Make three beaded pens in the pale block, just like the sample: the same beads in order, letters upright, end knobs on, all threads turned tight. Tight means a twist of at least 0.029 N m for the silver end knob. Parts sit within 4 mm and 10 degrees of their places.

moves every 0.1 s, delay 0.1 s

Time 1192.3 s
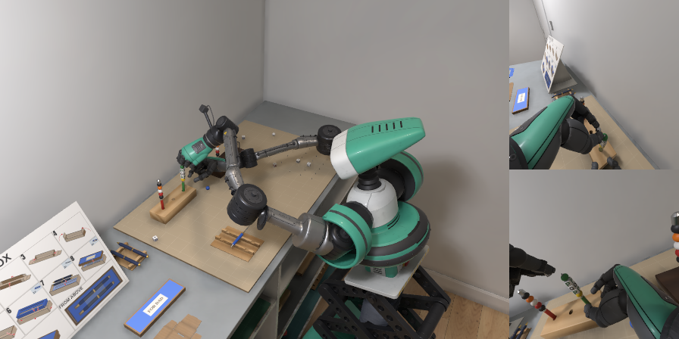C536 R443749582430538440435501576011t515529624i515566626m506543574r490540566l479539560e573729619 L436723574458581541570500571001t516466624i517444625m506455563r490457556l478458551e494706492

hold
R492503499500500501500
R484507497 Lt501490497i502512496
R484508494
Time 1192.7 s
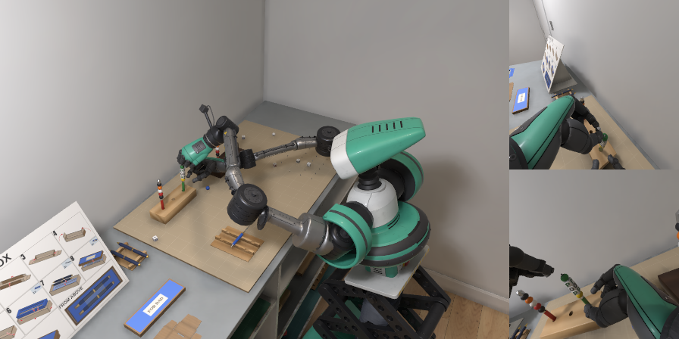C536 R441750582430537439435500576011t515529624i515566626m506543574r490540566l479539560e572730618 L436723574458581541570500571001t516465624i516443626m506455563r490457556l478458551e494706492

R487505493501500500500
R491504493
R494503493
R496502496
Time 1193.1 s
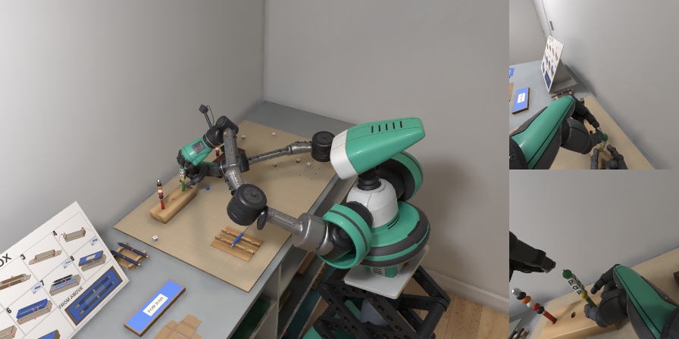C536 R435753579430538439435500576011t515529624i515566626m506543574r490540566l479539560e568732611 L436723574458581541570500571001t516465624i516443626m506455563r490457556l478458551e494706492

hold
hold
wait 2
Rt500504500i501493499
Re500507501
